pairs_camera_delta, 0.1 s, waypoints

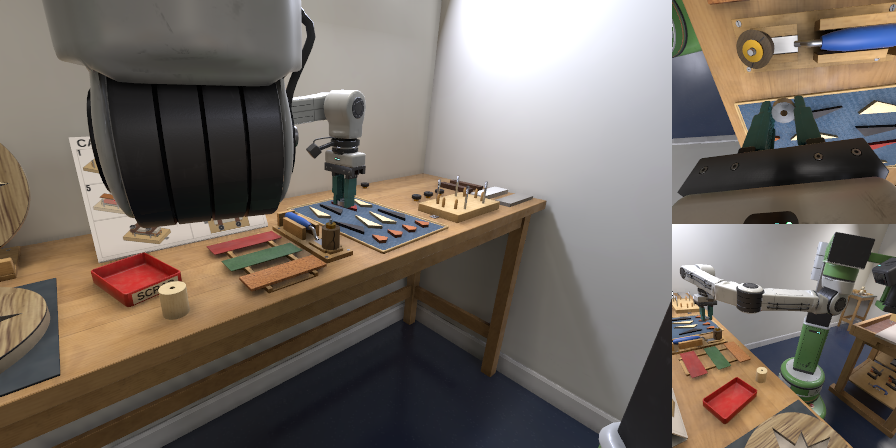R 20 -59 873, -1 94 35, -69 -26 67, 28. Base. Camera 367, 2 -94 -35

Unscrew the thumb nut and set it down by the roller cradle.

position x=+3 y=+15 z=+11 rotation rx=+0.0 ry=+1.0 rz=+0.4 grip=-28 | base forward=+1 left=+0 turn_left=+0.0
